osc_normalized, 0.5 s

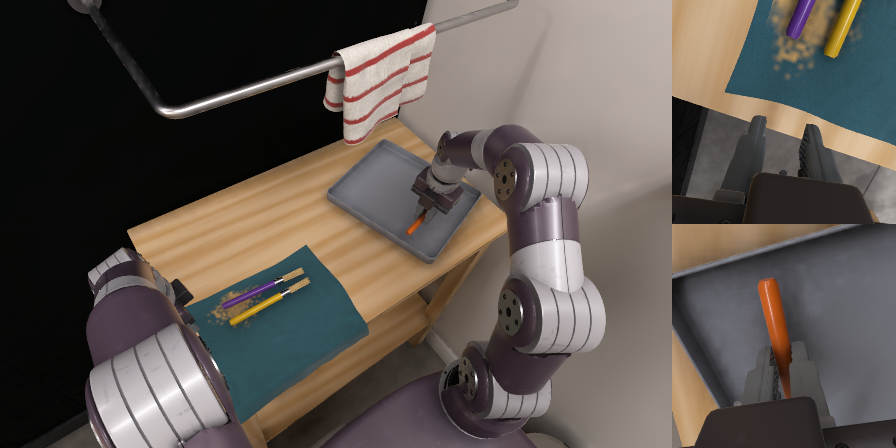R 411 -410 51, 6 -1 -100, 97 23 6, 14. L 458 155 66, 4 -17 -98, -99 -16 -1, 30. Base. Camera 92 150 785, 45 -40 -80, -58 -81 8

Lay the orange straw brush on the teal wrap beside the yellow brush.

[0.002, 0.695, 0.082, 0.010, -0.066, -0.254, 0.80, 0.002, 0.003, -0.002, 0.000, 0.000, 0.000, 0.37, 0.000, 0.000, 0.000]
